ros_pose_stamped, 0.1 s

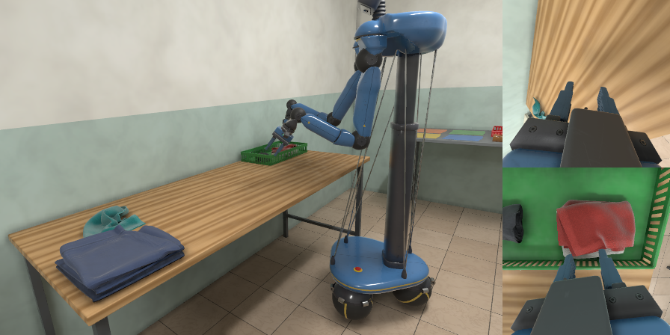R 576 -395 152, 18 -8 -98, -21 -98 5, 44. L 531 270 185, 61 0 -79, -79 0 -61, 45. Base. Camera 166 1757 505, 30 -92 -26, -95 -29 -5
right_pose: {position: {x: 0.5760, y: -0.3953, z: 0.1519}, orientation: {x: 0.990, y: -0.104, z: 0.093, w: 0.033}}
right_gripper: {position: 0.0435}
left_pose: {position: {x: 0.5307, y: 0.2698, z: 0.1851}, orientation: {x: -0.670, y: 0.668, z: -0.230, w: 0.228}}
left_gripper: {position: 0.0445}
base: {forward: 0.0000, left: 0.0000, turn_left: 0.000}

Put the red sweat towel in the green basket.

right_pose: {position: {x: 0.5732, y: -0.3829, z: 0.1325}, orientation: {x: 0.993, y: -0.071, z: 0.082, w: 0.048}}
base: {forward: 0.0000, left: 0.0001, turn_left: 0.000}
